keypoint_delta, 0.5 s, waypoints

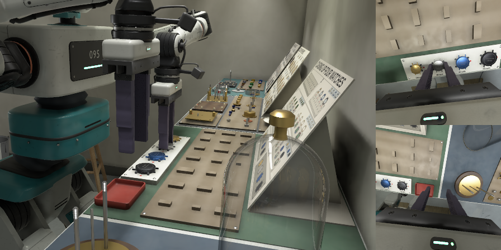R -84 189 573, 0 100 0, -23 0 -97, 53. L -48 307 923, 0 100 0, -23 0 -97, 37. Base. Camera 332, 1 27 96, 100 -4 0

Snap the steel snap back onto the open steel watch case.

R500500500500501500500500500 L500496500497500485504500514 B500500500
